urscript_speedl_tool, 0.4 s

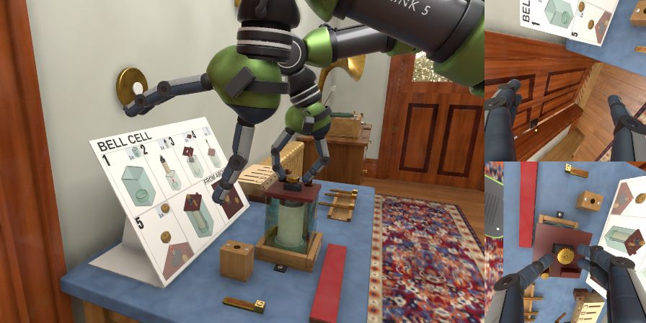R 111 191 622, -18 98 1, -98 -18 10, 35, tips 0 -27 145, 12 25 146, -12 25 146. L -75 87 379, -69 71 16, 69 71 -16, 126, tips 0 75 145, 12 -74 147, -12 -74 147. Base. Camera 378, 0 26 97, 100 -1 0

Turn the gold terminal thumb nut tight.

speedl(in_tool([-0.003, 0.005, 0.001, -0.01, 0.39, -2.21]), a=5) # right
rq_move(184) # right
set_thumb([0.000, 0.000, 0.000]) # right
set_index([0.000, 0.000, 0.000]) # right
set_middle([0.000, 0.000, 0.000]) # right
speedl(in_tool([0.000, 0.000, 0.000, 0.00, 0.00, 0.00]), a=5) # left
rq_move(0) # left
set_thumb([0.000, 0.000, 0.000]) # left
set_index([0.000, 0.000, 0.000]) # left
set_middle([0.000, 0.000, 0.000]) # left
set_base([0.000, 0.000, 0.000])
